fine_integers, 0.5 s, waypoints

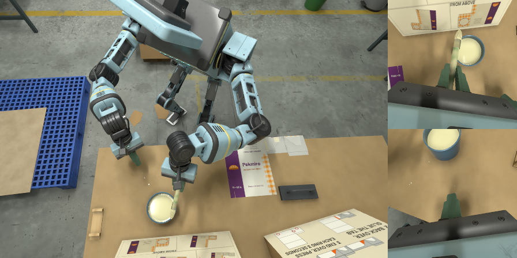R 659 92 847, 25 46 -85, 88 -48 0, 0. L 673 297 916, 38 16 -91, 24 -97 -7, 14. Base. Camera 775 381 1679, -39 -18 -90, -48 88 4
65904,9156,84674,-23955,-14232,-6783,0,67298,29692,91596,-29355,-3352,-6191,1407,0,0,0

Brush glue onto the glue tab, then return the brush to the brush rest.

65775,9206,84766,-23961,-14248,-6795,0,67160,29742,91704,-29354,-3359,-6247,0,3552,-6413,-2383
